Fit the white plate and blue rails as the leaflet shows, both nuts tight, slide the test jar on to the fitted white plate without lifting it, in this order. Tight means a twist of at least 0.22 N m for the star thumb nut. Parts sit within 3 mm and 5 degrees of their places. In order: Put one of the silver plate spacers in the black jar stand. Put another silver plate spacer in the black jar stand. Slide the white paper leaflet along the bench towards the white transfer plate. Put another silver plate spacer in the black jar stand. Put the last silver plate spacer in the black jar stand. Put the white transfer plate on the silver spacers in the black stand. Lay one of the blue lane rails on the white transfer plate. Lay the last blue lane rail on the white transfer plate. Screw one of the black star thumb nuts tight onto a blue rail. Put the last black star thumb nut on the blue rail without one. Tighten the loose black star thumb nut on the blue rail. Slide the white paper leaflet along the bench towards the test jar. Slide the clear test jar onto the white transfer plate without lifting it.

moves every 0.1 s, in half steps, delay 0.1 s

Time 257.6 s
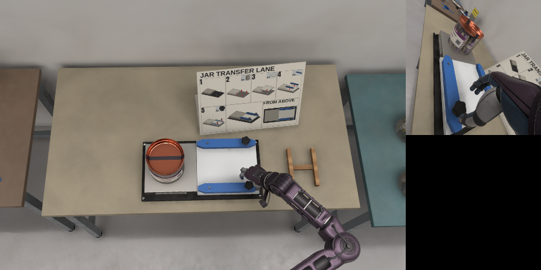C568 R552871359499600501428499569051t513508605i520570606m505571605r491534555l482533550e615829295

hold
hold
hold
R498500500
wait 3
R498496498
R498486498e500486500
R498472498e500470500
R498456498e500458500
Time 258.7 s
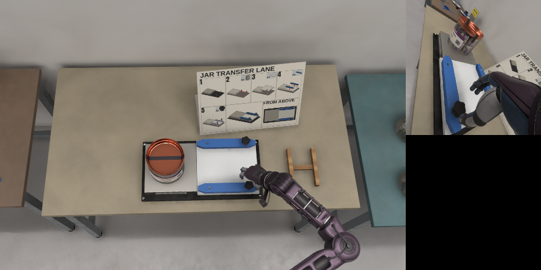C568 R552870360499600501428499569051t513508605i520570606m505571605r491534555l482533550e615829295

R498446498e500456500
R500450500e500458500
R500456500e500460500
R498462498e500462500
R498464498e500464500
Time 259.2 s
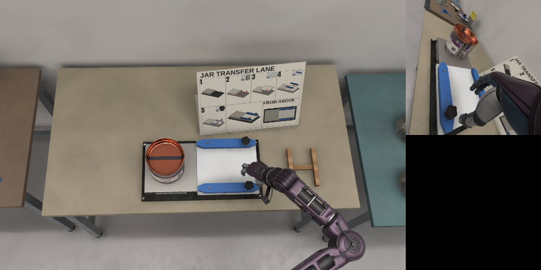C568 R552860360499600501428499569051t513508605i520570606m505571605r491534555l482533550e615818295

R498468498e500466500
R498468498e500470498
R498464498e500462500
R498460498e500458500
R498460500e500460500
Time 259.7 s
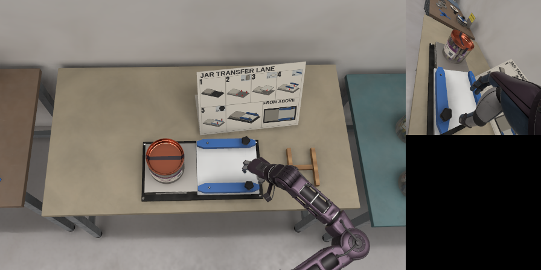C568 R552850359499600500428499569051t513508605i520570606m505571605r491534555l482533550e615810295

R498462498e500464500
R498466498e500466500
R498470498e500466500
R498480498e500470498
Re500484498
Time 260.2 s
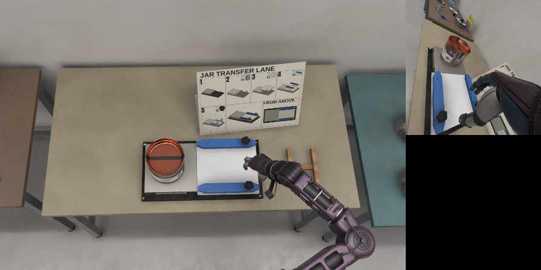C568 R552841360499600501428499569051t513508605i520570606m505571605r491534555l482533550e615801295

hold
hold
hold
hold
hold
B504501504
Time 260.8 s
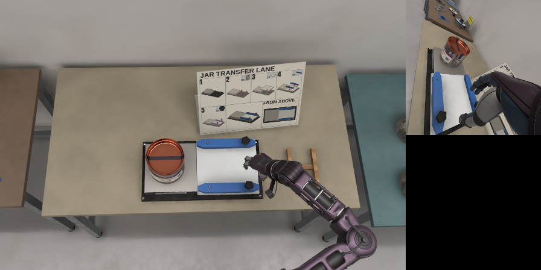C568 R552840360499600501428499569051t513508605i520570606m505571605r491534555l482533550e615799295

B511504511
B519508520
B527512528
B535515536
B541518543
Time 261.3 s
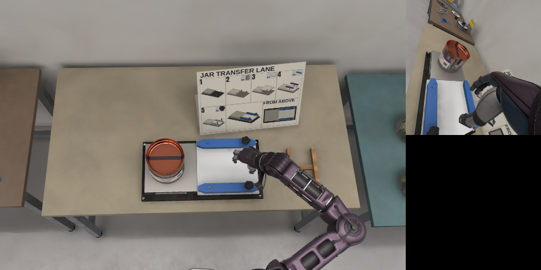C568 R540840367499600501424498565051t513508605i520570606m505571605r491534555l482533550e605799307

B546520549
R498500500 B551523555
B556525559
B559527562
B561529565
